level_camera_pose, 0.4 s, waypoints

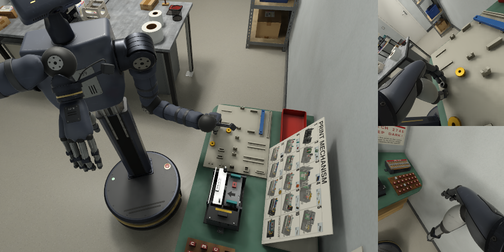R -284 544 373, 0 100 0, 22 0 -98, 96, tips 15 -12 123, 21 106 124, 4 106 125, -13 107 122, -28 104 102. L 57 994 752, 2 100 7, -25 7 -97, 22, tips 15 -29 124, 24 -65 126, 7 -65 126, -10 -40 66, -21 -39 60. Base. Camera 1020, -6 79 62, 100 8 0
R429636343500600500522500402096t500500500i500500500m500500500r500500500l500500500 L514749438502600507475507403022t500500500i500500500m500500500r500500500l500500500 B500500500

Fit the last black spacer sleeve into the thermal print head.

L514749438501600507475507403009t500494500i500509500m500509499
